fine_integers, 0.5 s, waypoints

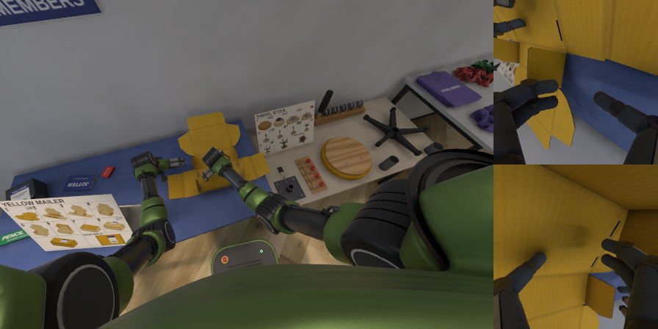R 549 84 35, 3 42 -91, -50 79 35, 75, tips 0 -49 143, 12 42 145, -12 42 144. L 633 245 60, 31 -65 -70, 19 76 -62, 43, tips 0 31 129, 12 -29 130, -12 -29 130. Base. Camera 95 -14 903, 48 -10 -87, -20 -98 0
54917,8393,3515,-7529,28347,6151,7471,0,-4943,14302,1152,4232,14464,-1152,4244,14447,63294,24484,6008,978,25959,-9712,4270,0,3077,12927,1151,-2903,13049,-1152,-2902,13049,0,0,0

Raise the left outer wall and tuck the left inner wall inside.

54113,8683,1893,-7383,28531,7072,6437,0,-3943,14502,1151,4223,14472,-1151,4235,14455,68490,15500,10268,-811,24338,-11617,4244,0,3058,12877,1152,-2902,13114,-1151,-2903,13114,4,1,1
